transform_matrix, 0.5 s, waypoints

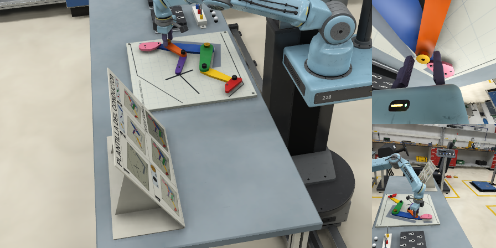R -267 -542 49, 0 0 -100, 87 -50 0, 42. Base. Camera 1469 -710 1061, -76 10 -64, 17 98 -5
matrix: 0.495 0.869 0.000 -0.267 0.869 -0.495 0.004 -0.542 0.004 -0.002 -1.000 0.049; gripper: 0.042
base: 0.000 0.000 0.000

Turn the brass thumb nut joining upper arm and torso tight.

matrix: -0.582 0.813 -0.003 -0.270 0.813 0.582 0.002 -0.521 0.004 -0.001 -1.000 0.049
base: 0.000 0.000 0.001
